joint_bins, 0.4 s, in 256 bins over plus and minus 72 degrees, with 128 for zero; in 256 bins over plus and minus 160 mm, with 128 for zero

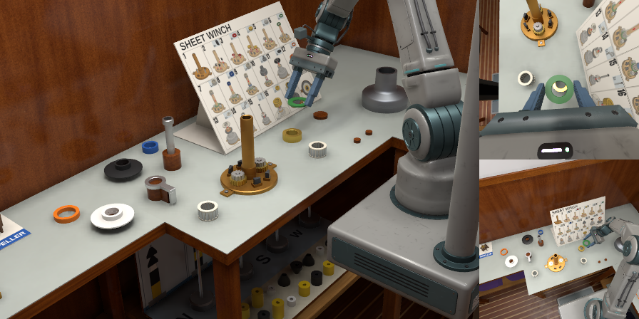R joints 31 27 2 108 33 65 44, 488 -108 107, 4 57 -82, 100 -5 1, 54. Torso joints 492. Base. Camera -462 1132 806, 60 -64 -49, -74 -67 -4

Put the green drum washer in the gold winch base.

117 112 133 141 133 123 140 104 128 128 128 128
